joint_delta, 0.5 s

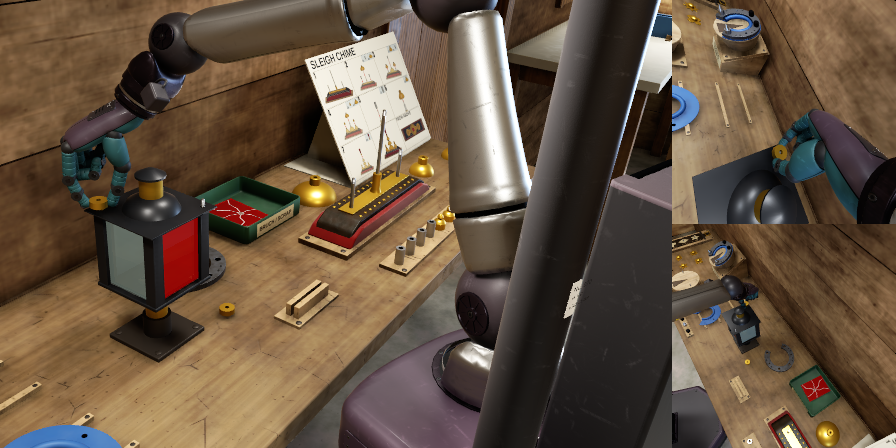R joints 7 28 37 87 9 41 -43, 545 265 232, -1 0 -100, 49 87 0, 10, tips 14 28 125, 17 62 125, 7 45 70, -10 42 61, -21 40 56. Torso joints 646. Camera -295 596 665, 65 -60 -46, -64 -76 8

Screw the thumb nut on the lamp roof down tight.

R500500500500500500501504t492499500i509503500m500500499r500500500l500500500
